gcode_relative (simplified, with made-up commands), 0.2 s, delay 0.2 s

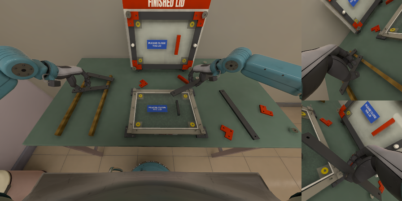R 573 -248 90, 0 0 -100, 88 48 0, 25, tips 15 26 124, 24 66 125, 6 66 125. L 496 322 139, 0 0 -100, -95 30 0, 19, tips 15 -30 124, 24 -63 125, 7 -63 125. Base. Head 0 55. Camera 160 0 501, 57 0 -82, 0 -100 0

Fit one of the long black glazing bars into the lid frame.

T1 G91 G1 X-2.1 Y43.1 Z0.1 A-0.1 B0.0 C-7.3 S10.2
T2 G91 G1 X0.0 Y0.0 Z0.0 A0.0 B0.0 C0.0 S18.8
